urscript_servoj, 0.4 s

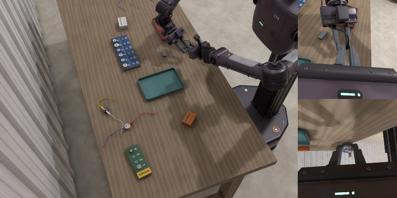R joints 93 56 -114 81 -66 60 2, 452 -224 66, -33 75 -58, -91 -41 -2, 28. L joints 97 21 -113 101 -11 13 -87, 446 -174 130, -3 -84 -54, -99 -4 13, 10. Torso joints 710. Base. Camera 1080 844 1380, -19 -53 -82, -92 40 -4
servoj([1.6301, 0.9700, -1.9921, 1.4068, -1.1466, 1.0408, 0.0433]) # right
rq_move(190) # right
servoj([1.7009, 0.3751, -1.9793, 1.7566, -0.2003, 0.2322, -1.5100]) # left
rq_move(233) # left
set_torso([0.710])
set_base([0.000, 0.000, 0.0000])

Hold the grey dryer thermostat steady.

servoj([1.6057, 0.9829, -1.9708, 1.4024, -1.1377, 1.0619, 0.0758]) # right
rq_move(255) # right
servoj([1.6140, 0.2829, -2.0085, 1.6808, -0.1174, 0.1735, -1.6354]) # left
rq_move(255) # left
